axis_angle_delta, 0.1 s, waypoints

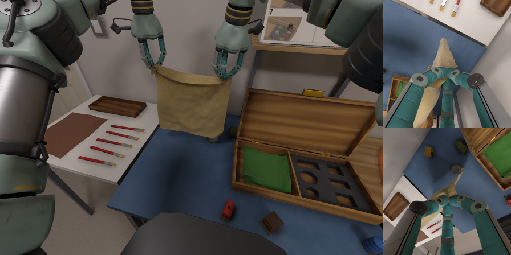R 606 51 341, 25 11 -96, -93 -23 -27, 0, tips 0 -6 147, 7 7 147, -4 4 146. L 610 298 344, 7 1 -100, 58 81 5, 0, tips 0 6 148, 6 -3 148, -10 -4 147. Base. Head 15 40. Camera 109 24 525, 74 20 -65, 26 -97 0

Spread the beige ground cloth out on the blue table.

right position: 0.0 0.0 0.0; rotation: 0.62 0.68 -0.40 0.6; gripper: 1.4; thumb: 0.0 1.8 -1.1; index: -1.9 -1.4 -1.4; middle: 1.9 -1.3 -1.5
left position: 0.0 0.1 0.0; gripper: 1.7; thumb: 0.0 -1.9 -1.1; index: -2.4 1.3 -1.7; middle: 2.3 1.3 -1.6
base: -0.1 0.0 0.0
head: -0.8 -0.1
